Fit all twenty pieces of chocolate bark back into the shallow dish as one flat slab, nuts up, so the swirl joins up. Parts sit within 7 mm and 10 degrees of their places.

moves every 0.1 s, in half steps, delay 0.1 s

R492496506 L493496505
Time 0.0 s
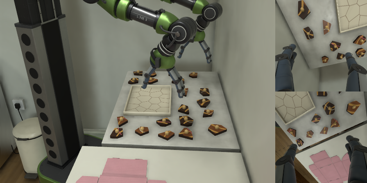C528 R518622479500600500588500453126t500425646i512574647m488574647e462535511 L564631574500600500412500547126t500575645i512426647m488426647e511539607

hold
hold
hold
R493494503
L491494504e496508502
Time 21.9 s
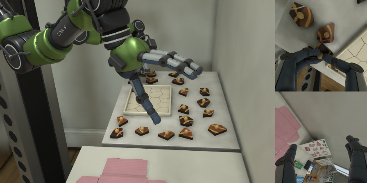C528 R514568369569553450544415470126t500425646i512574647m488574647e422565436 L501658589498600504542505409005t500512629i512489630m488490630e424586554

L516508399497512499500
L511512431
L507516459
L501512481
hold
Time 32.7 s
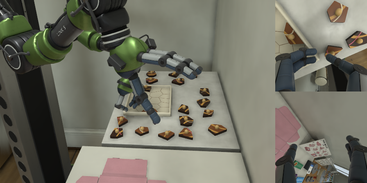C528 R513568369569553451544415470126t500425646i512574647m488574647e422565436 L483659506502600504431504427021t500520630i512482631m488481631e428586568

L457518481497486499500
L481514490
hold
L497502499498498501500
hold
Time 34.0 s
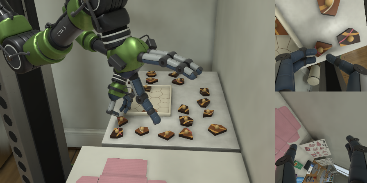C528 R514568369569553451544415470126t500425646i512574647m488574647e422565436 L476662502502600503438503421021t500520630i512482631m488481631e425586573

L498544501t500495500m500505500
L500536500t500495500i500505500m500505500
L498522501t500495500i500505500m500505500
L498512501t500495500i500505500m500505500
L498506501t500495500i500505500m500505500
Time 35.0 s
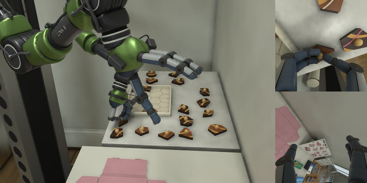C528 R514568369569553451544415470126t500425646i512574647m488574647e422565436 L476670502502600503438503421005t500511628i512490630m488488630e426586572

hold
L498484501
L499470503
L500458504500496500500
L502456508500488500500
L509454516500472500500
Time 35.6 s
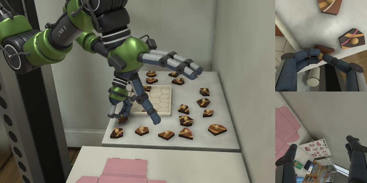C528 R514568369569553451544415470126t500425646i512574647m488574647e422565436 L476665503502600503439503421005t500511628i512490630m488489630e425586573

L514456524500452500500
L523468535500432500500
L527482542500416500500
L531494547500408500500
L532498548499406498500
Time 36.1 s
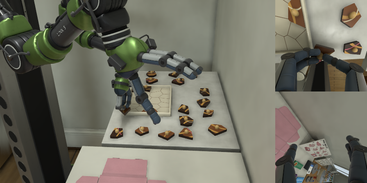C528 R513568369569553451544415470126t500425646i512574647m488574647e422565436 L481659510500600503483503402005t500511628i512490630m488489630e417584577

L533498550501404497500
L532500548501406497500
L529504543501416497500
L525508536499430498500
L518514527499448498500
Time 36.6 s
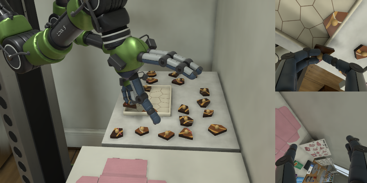C528 R513568369569553451544415470126t500425646i512574647m488574647e422565436 L487659519498600503545503411005t500511628i512490630m488489630e410582579

L510516517502466499500
L503512510502482499500
hold
hold
hold
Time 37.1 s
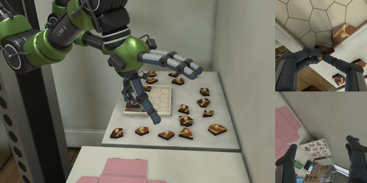C528 R514568369569553451544415470126t500425646i512574647m488574647e422565436 L489661521498600503558504419005t500511628i512490630m488489630e410582579

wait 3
L498498501t500497499m500505497
hold
hold
L498510501497502499500
L500520500
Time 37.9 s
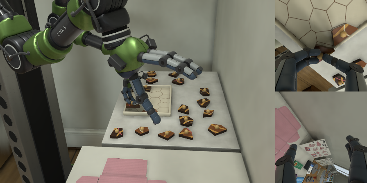C528 R514568369569553451544415470126t500425646i512574647m488574647e422565436 L489661521498600503558504418005t500512628i512490630m488489630e410582580

L500528500497502499500
L500526500
L497522499
L497518499
L497512499
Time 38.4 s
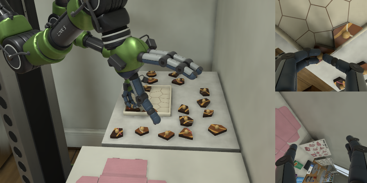C528 R514568369569553451544415470126t500425646i512574647m488574647e422565436 L489666521498600502557502418005t500512628i512490630m488489630e411582579

L496508500
hold
hold
L498500501
hold
hold
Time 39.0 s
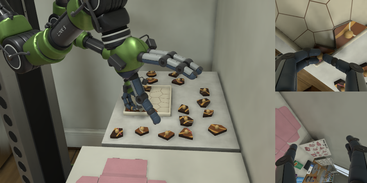C528 R514568369569553451544415470126t500425646i512574647m488574647e422565436 L488668520498600502557502418005t500512628i512490630m488489630e411582579

Lt500498499i500502499m500502498
L500496500t500499500i500501500m500501500
Lt500502500i500498500m500498500
L498494501t500503500i500497500m500497500
L498482501
L498468501
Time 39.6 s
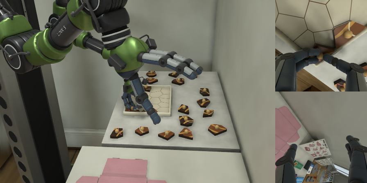C528 R514568369569553451544415470126t500425646i512574647m488574647e422565436 L488668520498600502557502418009t500513629i512488631m488487631e411582579

L501456497500504500500i500498500
L506454490500510500500t500504501i500495500m500496500
L523464464500534500500t500505501i500495500
L546478435500558500500
L566492407500584500500i500498500
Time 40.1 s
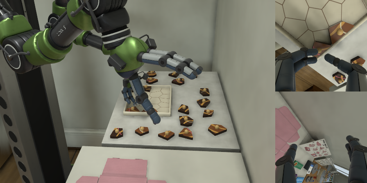C528 R513568370569553451544415470126t500425646i512574647m488574647e422565436 L490660517499600502548502412018t500518629i512483631m488483630e414583577

L577498389501598502500
L584498381500606500500
L584496378500610500500
L583496379500610500500
L580496383500608500500
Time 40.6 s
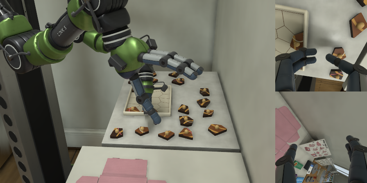C528 R514568369569553451544415470126t500425646i512574647m488574647e422565436 L507660494501600504479504402021t500519630i512482631m488482631e444587557

L572498396500596500500
L559502413498580501500
L540508440498554501500
L522512466498532501500
L508510486
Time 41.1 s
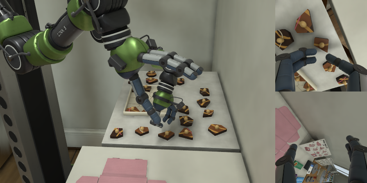C528 R514568369569553451544415470126t500425646i512574647m488574647e421565436 L520660476503600503430504429021t500519630i512482631m488482631e465579539

hold
hold
hold
hold
L499520503
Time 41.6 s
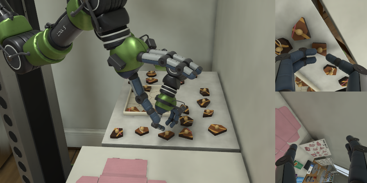C528 R513568370569553451544415470126t500425646i512574647m488574647e421565436 L521662474502600502425503433021t500519630i512482631m488482631e469577536

L499538503t500496500i500504500m500504500
L498544504t500495500i500505500m500505500
L499536503t500495500i500505500m500505500
L498522501t500495500i500505500m500505500
L498512501t500495500i500505500m500505500
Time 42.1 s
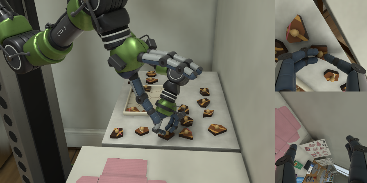C528 R514568369569553451544415470126t500425646i512574647m488574647e421565436 L521669474502600502426503433011t500514630i512486631m488487631e471576534

Lt500495500i500505500m500505500
Lt500500499i500500499m500501499
Lt500499499i500501499m500503498
Lt500497498i500503498m500504497
Lt500496498i500504498
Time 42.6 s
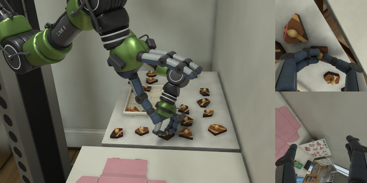C528 R513568369569553451544415470126t500425646i512574647m488574647e421565436 L521670474502600502426503433006t500511628i512489630m488488631e472575534

Lm500505498
hold
hold
L497484502
L498470504
L496456505500498500500t500497499i500502499m500504498
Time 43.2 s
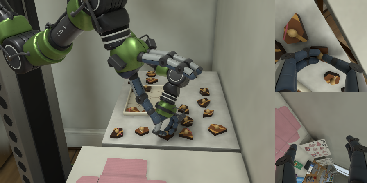C528 R514568369569553451544415470126t500425646i512574647m488574647e421565436 L521669474502600502426503433005t500511628i512489630m488489631e472575534

L495452512500492500500t500498499m500503498
L486454531500474500500
L475456553500452500500
L462470579500428500500
L455482598500410500500t500497499m500504498
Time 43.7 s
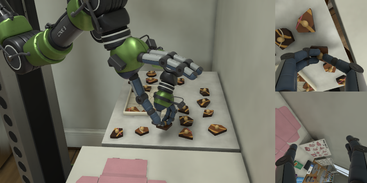C528 R514568369569553451544415470126t500425646i512574647m488574647e421565436 L519660480502600503438503422005t500511628i512489630m488489631e463581541

L449494608500400500500t500496499i500503499
L446498611500396500500m500505497
L447498613500396500500t500496498
L447498613500396500500i500504498
L447498613501396497500
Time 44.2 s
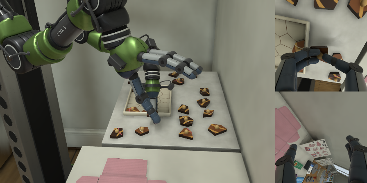C528 R513568370569553451544415470126t500425646i512574647m488574647e422565436 L507658504499600503511503401005t500511629i512489631m488489631e433587564

L448500610501398497500
L455502598501410497500
L462506579500426500500
L474512554502448499500
L483518535502468499500
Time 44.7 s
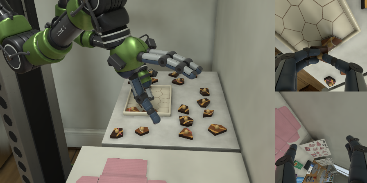C528 R513568370569553451544415470126t500425646i512574647m488574647e422565436 L498659523497600502566503425005t500511629i512489631m488489631e414583574

Lt500497499i500503498
L497508506m500504498
hold
hold
hold
L499510503499502498500
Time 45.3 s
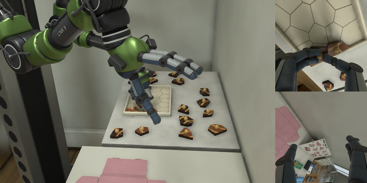C528 R514568369569553451544415470126t500425646i512574647m488574647e422565436 L498661525498600502571503430005t500511629i512489630m488489631e412583575

L499522503500504496500
L499530503
L498528501
L497522499
L498516497
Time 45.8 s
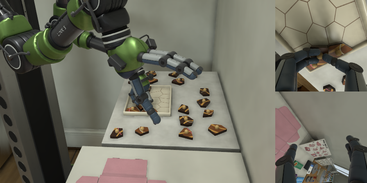C528 R514568369569553451544415470126t500425646i512574647m488574647e422565436 L498666525500600502570502429005t500511629i512489630m488489631e413583575

L498512497
L498508497
hold
hold
L498500501
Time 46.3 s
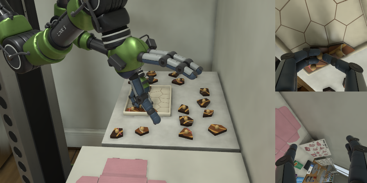C528 R514568369569553451544415470126t500425646i512574647m488574647e422565436 L498668524500600502570502429005t500511629i512489631m488489631e414583574

hold
hold
Lt500499500i500501500m500502499
L498498501t500501500i500501500m500501500
Lt500502500i500498500m500498500
L498494501t500503500i500497500m500497500
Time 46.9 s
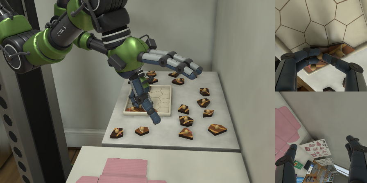C528 R514568369569553451544415470126t500425646i512574647m488574647e422565436 L498668524500600502570502429007t500513629i512489631m488488631e414583575

L498482501
L500468500m500498500
L502458499t500501500
L508458491t500504500i500496500m500497500
L526466469t500505500i500495499m500496499
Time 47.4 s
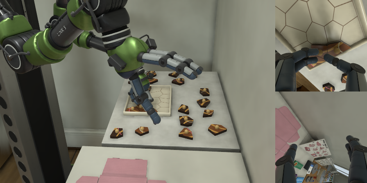C528 R514568369569553451544415470126t500425646i512574647m488574647e422565436 L498662524500600502570502429013t500516629i512486631m488485631e413583575

L549476444498502501500
L572486420i500498500m500498500
L584494406499502503500
L591496397501502502500
L592498394501504502500
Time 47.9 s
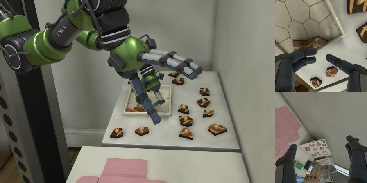C528 R514568369569553451544415470126t500425646i512574647m488574647e422565436 L510659510499600502569502428021t500519629i512482631m488481631e425586570

L592496394
L592496394
L592496394500502500500
L588498396
L579502409500504500500
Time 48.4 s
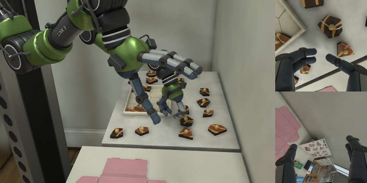C528 R514568370569553451544415470126t500425646i512574647m488574647e422565436 L530659488498600503568504427021t500520629i512482631m488481631e449586553

L566506425
L543510450
L525512472
hold
L502504496
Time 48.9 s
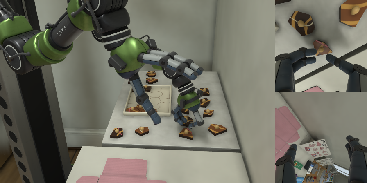C528 R514568369569553451544415470126t500425646i512574647m488574647e421565436 L541662475498600503567504426021t500520629i512482631m488481631e466579539

hold
L498500501
hold
hold
L499518503
L499536503t500496500i500504500m500504500
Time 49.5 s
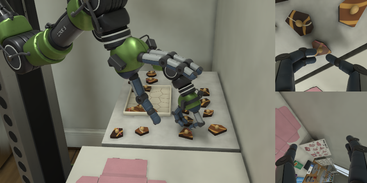C528 R514568369569553451544415470126t500425646i512574647m488574647e421565436 L541663475498600503567504426021t500520629i512482631m488481631e466579538

L499544503t500495500i500505500m500505500
L501536502i500505500m500505500
L500522500t500495500i500505500m500505500
Lt500495500i500505500m500505500
Lt500495500i500505500m500505500
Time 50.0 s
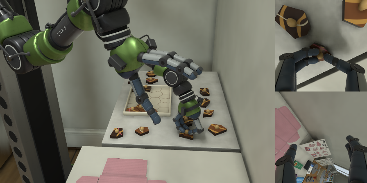C528 R514568369569553451544415470126t500425646i512574647m488574647e421565436 L542669475498600503567504426008t500513629i512488631m488487631e469577536

L497502502t500501500i500501499m500501499
Lt500499499i500502498m500502498
Lt500497498i500503498m500503498
Lt500495498i500504498m500504498
hold
hold
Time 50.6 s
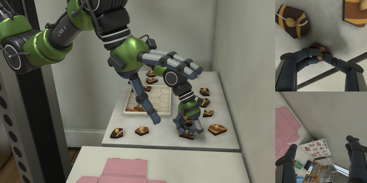C528 R514568369569553451544415470126t500425646i512574647m488574647e421565436 L542670475498600503567504426005t500511628i512489630m488489630e469577536

L497484502
L497470502
L496456505500502500500
L490452510500506500500
L474452527500516500500
L453456547500528500500
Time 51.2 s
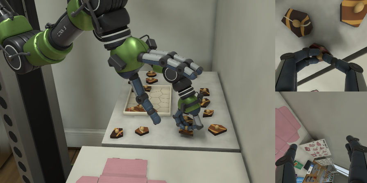C528 R514568369569553451544415470126t500425646i512574647m488574647e421565436 L541664476498600503566504425005t500511628i512489631m488489631e466579538

L431468572500542500500
L413482594500554500500
L403494604500562500500
L396498608498566501500
L396500608499566503500
